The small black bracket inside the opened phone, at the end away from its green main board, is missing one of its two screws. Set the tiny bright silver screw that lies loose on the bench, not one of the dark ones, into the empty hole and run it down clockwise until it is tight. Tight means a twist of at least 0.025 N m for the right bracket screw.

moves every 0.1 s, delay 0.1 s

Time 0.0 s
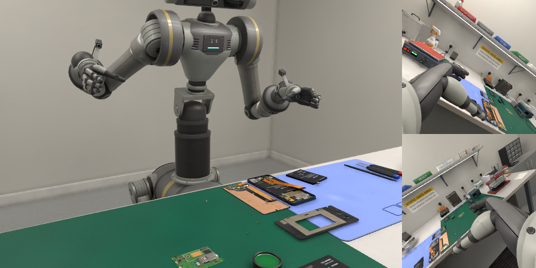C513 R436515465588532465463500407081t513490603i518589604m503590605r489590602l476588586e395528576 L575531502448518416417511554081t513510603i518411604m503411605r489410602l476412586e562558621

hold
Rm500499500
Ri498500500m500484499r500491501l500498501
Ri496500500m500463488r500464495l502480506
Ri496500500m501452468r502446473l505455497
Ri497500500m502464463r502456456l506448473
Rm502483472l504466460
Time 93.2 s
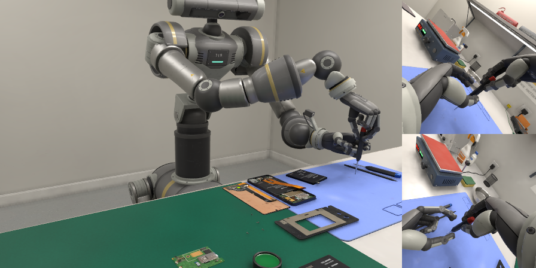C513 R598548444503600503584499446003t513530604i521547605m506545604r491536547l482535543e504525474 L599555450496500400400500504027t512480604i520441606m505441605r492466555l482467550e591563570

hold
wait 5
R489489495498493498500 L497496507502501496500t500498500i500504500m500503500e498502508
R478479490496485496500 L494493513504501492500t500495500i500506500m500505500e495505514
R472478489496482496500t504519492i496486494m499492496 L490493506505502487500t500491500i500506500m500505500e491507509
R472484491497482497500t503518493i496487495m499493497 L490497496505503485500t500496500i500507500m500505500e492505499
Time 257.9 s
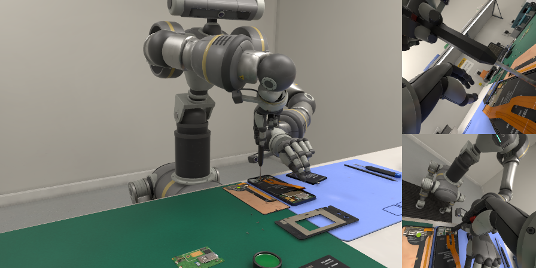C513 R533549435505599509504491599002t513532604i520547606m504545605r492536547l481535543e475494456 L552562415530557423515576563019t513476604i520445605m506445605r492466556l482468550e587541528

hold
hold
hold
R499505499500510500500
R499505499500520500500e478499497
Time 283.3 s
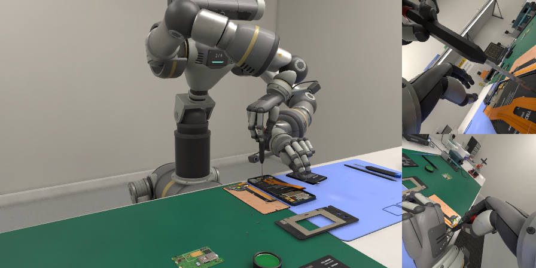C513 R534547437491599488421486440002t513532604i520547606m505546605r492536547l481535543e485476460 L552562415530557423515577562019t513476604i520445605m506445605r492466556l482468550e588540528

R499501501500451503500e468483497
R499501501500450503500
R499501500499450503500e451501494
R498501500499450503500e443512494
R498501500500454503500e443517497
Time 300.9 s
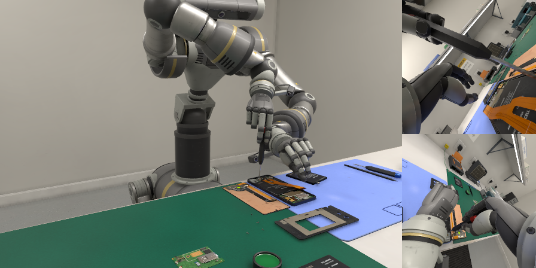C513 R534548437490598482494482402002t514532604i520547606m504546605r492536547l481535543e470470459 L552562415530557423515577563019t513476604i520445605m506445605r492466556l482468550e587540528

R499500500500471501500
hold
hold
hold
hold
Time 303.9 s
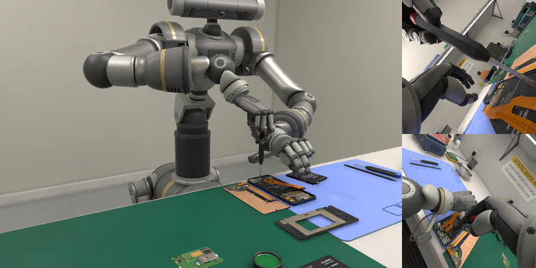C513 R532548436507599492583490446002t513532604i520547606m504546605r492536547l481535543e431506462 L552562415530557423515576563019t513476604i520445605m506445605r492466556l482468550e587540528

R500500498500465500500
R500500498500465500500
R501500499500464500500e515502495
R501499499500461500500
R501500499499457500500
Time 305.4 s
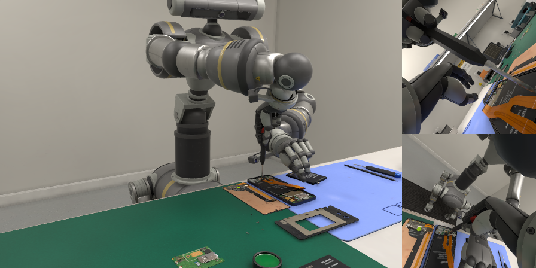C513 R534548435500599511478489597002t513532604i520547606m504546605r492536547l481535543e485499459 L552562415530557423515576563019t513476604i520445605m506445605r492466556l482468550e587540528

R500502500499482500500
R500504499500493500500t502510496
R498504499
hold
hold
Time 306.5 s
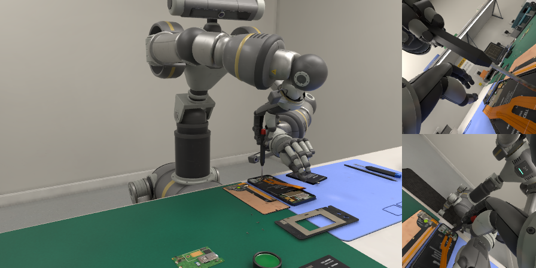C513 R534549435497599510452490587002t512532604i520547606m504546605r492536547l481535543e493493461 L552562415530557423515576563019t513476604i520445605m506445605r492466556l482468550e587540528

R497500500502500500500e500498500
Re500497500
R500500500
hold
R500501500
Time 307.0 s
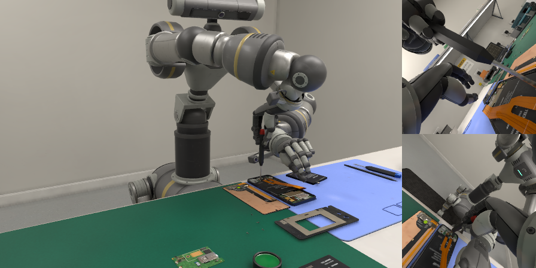C513 R533549435497599511452488587002t512532604i520547606m504546605r492536547l481535543e493492461 L552562415530557423515576563019t513476604i520445605m506445605r492466556l482468550e587541528

hold
hold
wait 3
R500500501500497500500
R500500501500495500500
R501500501500496500500
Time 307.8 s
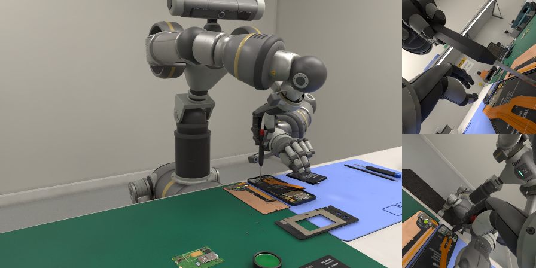C513 R533549435496599512450488586002t512532604i520547606m504546605r492536547l481535543e493492461 L552562415530557423515576563019t513476604i520445605m506445605r492466556l482468550e587541528

hold
hold
R500501500
Re502497501
hold
hold
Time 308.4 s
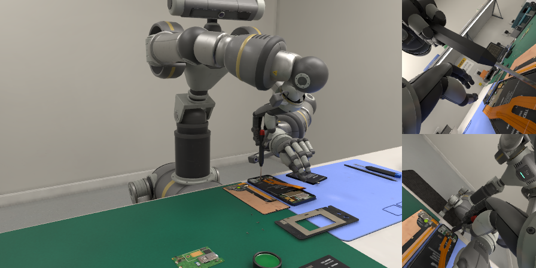C513 R533549436496599512448488585002t512532604i520547606m504546605r492536547l481535543e494492461 L552562415530557423515576563019t513476604i520445605m506445605r492466556l482468550e587540528

hold
hold
hold
R499500499
hold
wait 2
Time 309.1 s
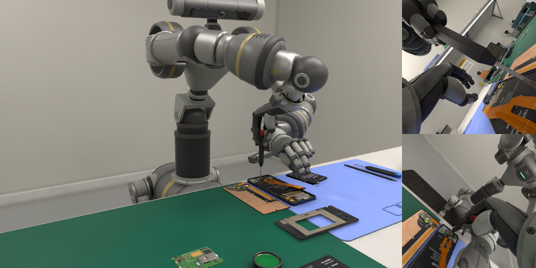C513 R533549435496599511448488585002t512532604i520547606m504546605r492536547l481535543e494491461 L552562415530557423515576563019t513476604i520445605m506445605r492466556l482468550e587541528

R501501500
R500502500
R500503500
R500505500
R500506500
hold
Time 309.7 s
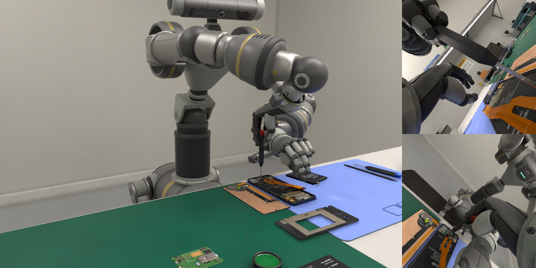C513 R533549435496599511448488585002t513532604i520547606m504546605r492536547l481535543e494492461 L552562415530557423515576563019t513476604i520445605m506445605r492466556l482468550e587540528

hold
hold
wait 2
R499505499500521499500
R498505499500543499500
R496505499501552499500e449498485
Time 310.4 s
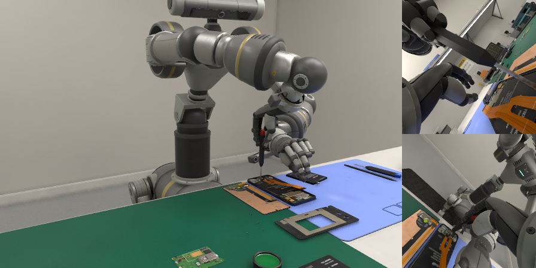C513 R534550435498599511458489590002t512532603i520547606m504546605r492536547l481535543e492492460 L552562415529557423515577563019t513476604i520445605m506445605r492466556l482468550e587541528

R498505500501549499500e444499487
R499504501501531499500e461503493
Re483504497
R500505500500503500500
L501500500
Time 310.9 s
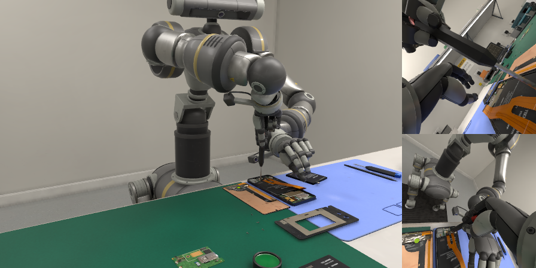C513 R533550435507599511520488597002t511532603i520546605m504547605r492536547l481535543e471492456 L552562415530557423515576563019t513476604i520445605m506445605r492466556l482468550e587540528

hold
Rt503510497
hold
L500501499
R499505500500503501500
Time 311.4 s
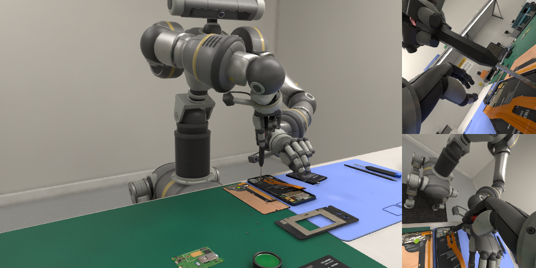C513 R533550435508599510521488597002t512532603i520546605m504546605r492536547l481535543e471492455 L552562415530557423515576563019t513476604i520445605m506445605r492466556l482468550e587540528

R499505500500521500500e472506498
R498505500500541499500e446505499
R495505500500550499500e437499502
R497505501501548499500e444493506
R499505502501531499500
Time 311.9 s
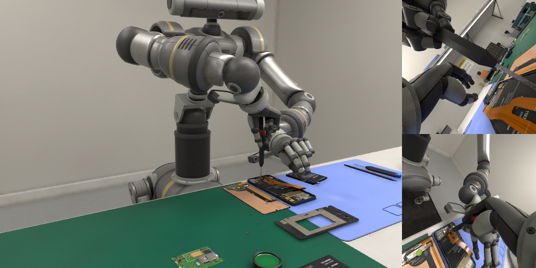C513 R532550435512599505564488576002t512532604i520546605m504547605r492536547l481535543e453492456 L552562415530557423515576563019t513476604i520445605m506445605r492466556l482468550e587540528

R499505501501512499500
Rt504510497i499494498m500494497 L500500500
hold
hold
hold
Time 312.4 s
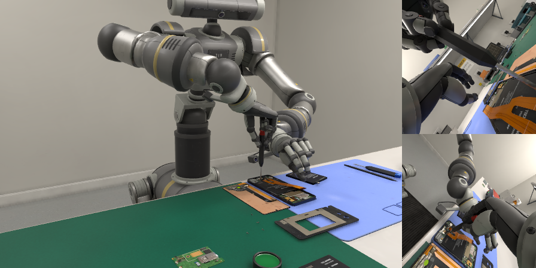C513 R533550436515599502582486556002t512532604i520546606m504546605r492536547l481535543e444490457 L552562415530557423515576563019t513476604i520445605m506445605r492466556l482468550e587541528

R499506501500521501500
R498506502500539500500e473481508
R497505502500534499500
R499505501500520499500 L500501499
R501505501501512500500t501510497m501495498
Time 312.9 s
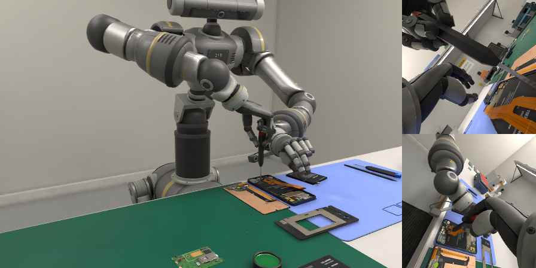C513 R532550436515599496597486521001t513532604i521547606m504546605r492536547l481535543e437484460 L552562416530557423515577562019t513476604i520445605m506445605r492466556l482468550e588540528

R499505501501510500500
R499505501500510500500
R500505501500510500500
R500505501501509501500
R499505501501509501500
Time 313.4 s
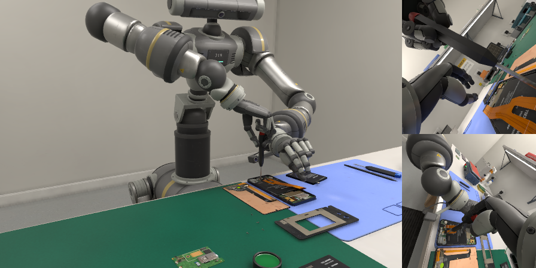C513 R532550436515599493599485503002t513532604i521547606m505547605r492536547l481535543e437477461 L552562415530557423515577563019t513476604i520445605m506445605r492466556l482468550e587541528

R499505500500510500500e515476502
R499506500500511500500e516475503
R499505500500509500500e515480503
R499505501e509490501
Re504497500
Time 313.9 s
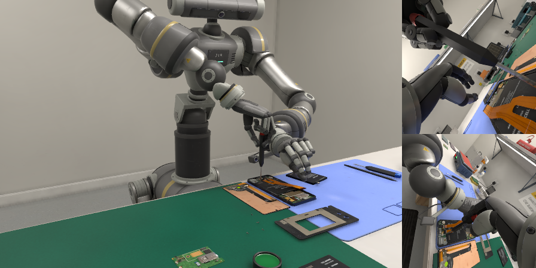C513 R532550436514598490597484484002t512533604i521547606m505547605r492536547l481535543e443465462 L553562415530557423515577563019t513476604i520445605m506445605r492466556l482468550e587540528

hold
hold
hold
Rt503510497m499493497
hold
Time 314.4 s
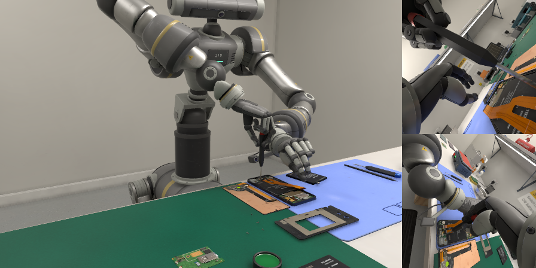C513 R532550436514598490597484483002t513533604i521547606m505547605r492536547l481535543e444464462 L552562415530557423515577563019t513476604i520445605m506445605r492466556l482468550e587540528

hold
R499505500
R499505500501500501500e491515497
Re482527496
Re482532496
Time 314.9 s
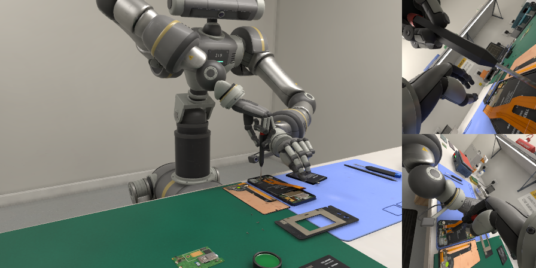C513 R533550437514598490597485484001t513533604i521547606m504546605r492536547l481535543e442466462 L552562415530557423515577563019t513476604i520445605m506445605r492466556l482468550e587540528

Re483530498
Re484530499
Rt500509497m501495498e487529499
Re489529500
Re491528501
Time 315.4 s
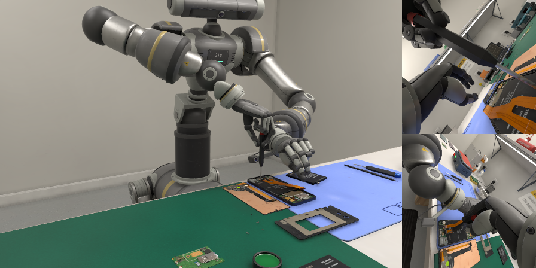C513 R532550436514599490597485483001t513533604i521547606m504546605r492536547l481535543e433481461 L552562415530557423515576563019t513476604i520445605m506445605r492466556l482468550e587541528

Re492527502
Re493527502
Re494527502
Re496527503
Re497526504
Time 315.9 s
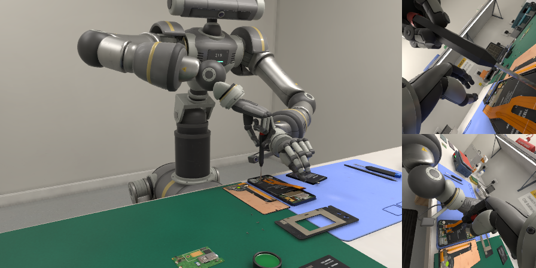C513 R532550436514599490597485483002t513533604i521547606m505546605r492536547l481535543e429495462 L552562415530557423515576563019t513476604i520445605m506445605r492466556l482468550e587541528

Re497526504
Re498526504
R499505499e499526505
Re501526506
Re502527506
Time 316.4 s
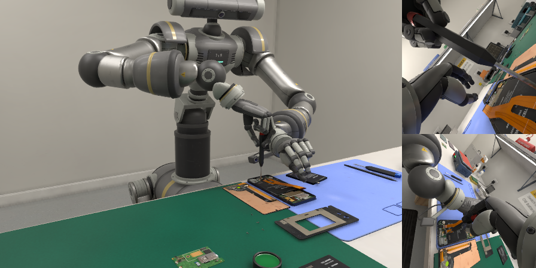C513 R532550436514599490597484483002t513533604i521547606m505546605r492536547l481535543e428508464 L552562415530557423515576563019t513476604i520445605m506445605r492466556l482468550e587540528

Re503528506
R500506500500507501500e503528508
R499506502500522501500e503524508
R499506503501535500500
R501507502500543499500
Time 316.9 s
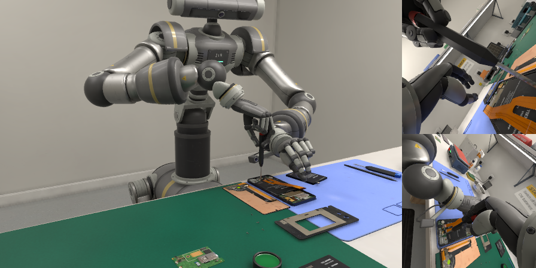C513 R532550437512599488594485470002t513533604i521547606m505547606r492536547l481535543e430521467 L552562415530557423515577562019t513476604i520445605m506445605r492466556l482468550e587540528

R502506501500544499500
R501505501500529499500
Rt503510497
R499505500500502500500
L500500500
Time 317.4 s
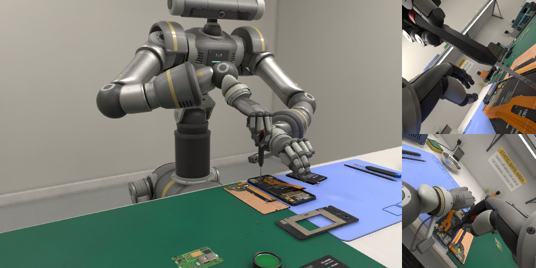C513 R532550437506598482564482425002t512533604i521546606m505547606r492536547l481535543e437529468 L552562415530557423515576563019t513476604i520445605m506445605r492466556l482468550e587541528

hold
hold
R500506500501522500500
R501506500502543499500
R503506501502551498500e554519499
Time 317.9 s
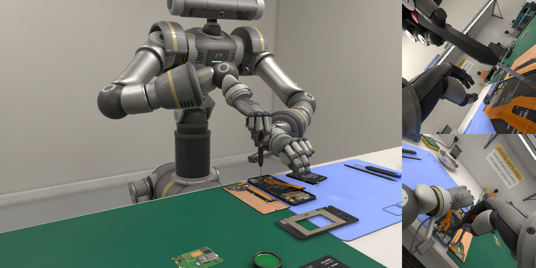C513 R532550437505598482554482418002t512533604i521547606m505547606r492536547l481535543e440530468 L552562415530557423515576563019t513476604i520445605m506445605r492466556l482468550e587540528

R501506500502549498500t504510497m499493497e553513501 L501501499
R500505501501531499500
R500505501501512501500
hold
L500501499
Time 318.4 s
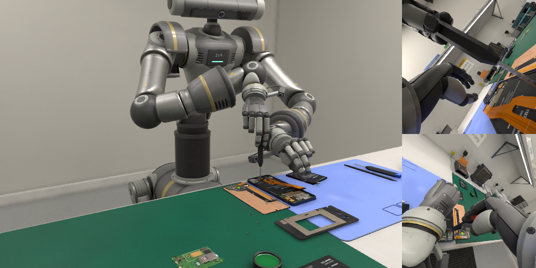C513 R533550437497599483494483402001t513533604i521547606m504546605r492536547l481535543e460536468 L552562415530557423515577563019t513476604i520445605m506445605r492466556l482468550e587540528

hold
hold
R501505500500505500500e504498498
R503505501501510499500e505473485
R502506500501513499500e504451476
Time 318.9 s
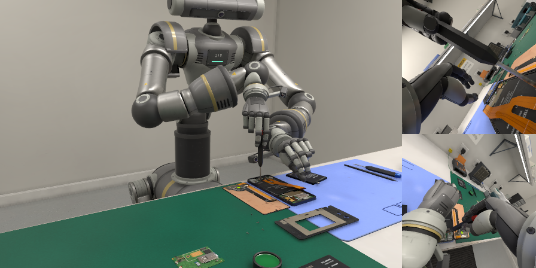C513 R533550437496599483488483402001t513533604i521547606m504546605r492536547l481535543e461535467 L552562415530557423515576563019t513476604i520445605m506445605r492466556l482468550e587541528

R498505499501515500500e505449479
R498505499502515500500e510459486
R499505499502515500500e513465490
R500506499502523499500t500510496e522457491
R500506500502534498500e532452495
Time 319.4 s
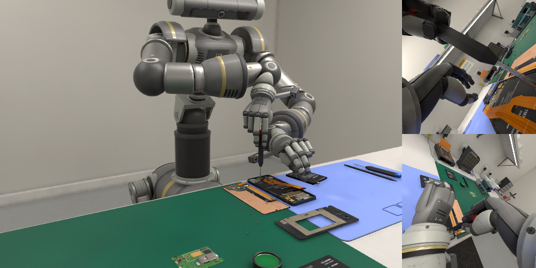C513 R533550437493599486462485409001t514533604i521547606m504546605r492536547l481535543e465512458 L552562415530557423515576563019t513476604i520445605m506445605r492466556l482468550e587541528

R500504499502528499500e526467499
Re512488500
R499504499501503500500
hold
hold
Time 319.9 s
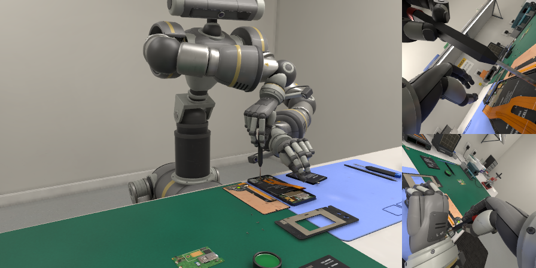C513 R533550437491599490436486425001t512533604i521547606m504546605r492536547l481535543e474498456 L552562415530557423515576563019t513476604i520445605m506445605r492466556l482468550e587541528

hold
R499502500
R500500500e501493500
R500497500e501488500
R500495500e501489500
Re500494500
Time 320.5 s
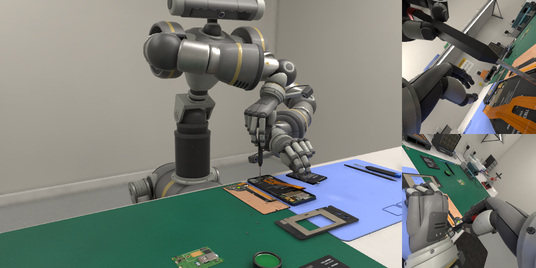C513 R533549437491599490436487425001t513533604i521547606m504546605r492536547l481535543e474495456 L552562415530557423515576563019t513476604i520445605m506445605r492466556l482468550e587541528

R500499500
Rt502510496i498493497
hold
hold
R501501498502500500500
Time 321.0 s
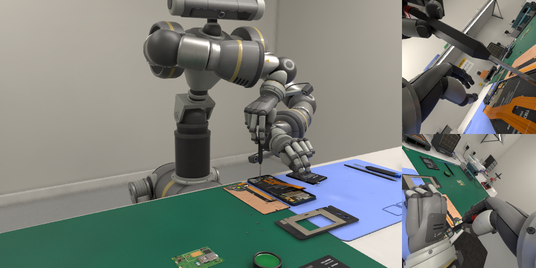C513 R533548437491599490436487425001t513532604i521547606m504546605r492536547l481535543e475494456 L552562415530557423515577563019t513476604i520445605m506445605r492466556l482468550e587541528

R502501496503496500500t500510497m501496498e500493500
R501500497502478501500e486487498
R499500499500459501500
R497500501500451500500e456488498
R498500501500449500500
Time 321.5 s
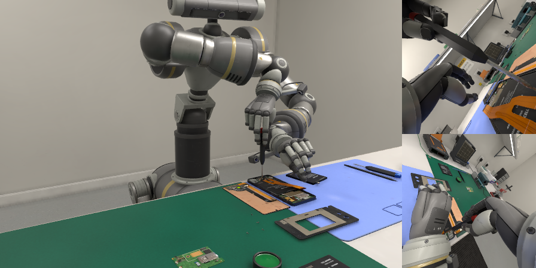C513 R533548436493599490462488408002t514532604i521547606m505546605r492536547l481535543e468490455 L552562415530557423515577563019t513476604i520445605m506445605r492466556l482468550e587541528

R499500501500449500500e449492503
R498501500500449501500
R498501499500448501500e452496509
R499500499500450500500
R499499499501457500500
